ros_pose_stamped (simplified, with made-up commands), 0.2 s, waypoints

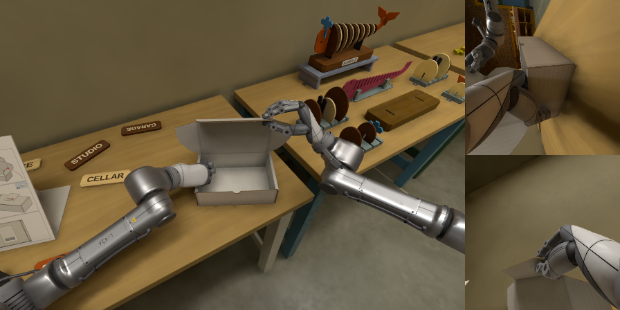R 625 -99 254, 15 98 -12, 58 1 81, 1, tips 17 39 134, 26 56 136, 5 57 134, -11 56 132. L 612 102 46, 79 2 -61, -2 100 1, 10, tips 16 -36 134, 23 -62 134, 7 -63 134, -11 -63 131. Base. Head 0 47. Camera 135 -1 637, 68 0 -73, -1 -100 0
right_pose: {position: {x: 0.6245, y: -0.0987, z: 0.2538}, orientation: {x: -0.278, y: -0.694, z: -0.647, w: 0.152}}
right_gripper: {position: 0.0015}
right_thumb: {thumb_x: 0.0166, thumb_y: 0.0389, thumb_z: 0.1342}
right_index: {index_x: 0.0258, index_y: 0.0563, index_z: 0.1358}
right_middle: {middle_x: 0.0054, middle_y: 0.0568, middle_z: 0.1344}
right_ring: {ring_x: -0.0114, ring_y: 0.0564, ring_z: 0.1316}
left_pose: {position: {x: 0.6125, y: 0.1025, z: 0.0463}, orientation: {x: -0.006, y: 0.896, z: 0.007, w: 0.443}}
left_gripper: {position: 0.0102}
left_thumb: {thumb_x: 0.0161, thumb_y: -0.0361, thumb_z: 0.1344}
left_index: {index_x: 0.0232, index_y: -0.0624, index_z: 0.1343}
left_middle: {middle_x: 0.0067, middle_y: -0.0626, middle_z: 0.1340}
left_ring: {ring_x: -0.0113, ring_y: -0.0626, ring_z: 0.1313}
base: {forward: 0.0000, left: 0.0000, turn_left: 0.000}
head: {pan: -0.006, tilt: 0.818}

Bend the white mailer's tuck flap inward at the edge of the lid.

right_pose: {position: {x: 0.6242, y: -0.1059, z: 0.2567}, orientation: {x: -0.299, y: -0.690, z: -0.636, w: 0.174}}
right_gripper: {position: 0.0096}
right_thumb: {thumb_x: 0.0161, thumb_y: 0.0344, thumb_z: 0.1342}
right_index: {index_x: 0.0258, index_y: 0.0633, index_z: 0.1359}
right_middle: {middle_x: 0.0054, middle_y: 0.0628, middle_z: 0.1344}
right_ring: {ring_x: -0.0114, ring_y: 0.0609, ring_z: 0.1310}
left_pose: {position: {x: 0.6067, y: 0.1024, z: 0.0806}, orientation: {x: -0.008, y: 0.911, z: 0.002, w: 0.411}}
left_gripper: {position: 0.0177}
left_thumb: {thumb_x: 0.0157, thumb_y: -0.0317, thumb_z: 0.1338}
left_index: {index_x: 0.0232, index_y: -0.0683, index_z: 0.1348}
left_middle: {middle_x: 0.0067, middle_y: -0.0686, middle_z: 0.1345}
left_ring: {ring_x: -0.0113, ring_y: -0.0696, ring_z: 0.1313}
head: {pan: -0.003, tilt: 0.819}
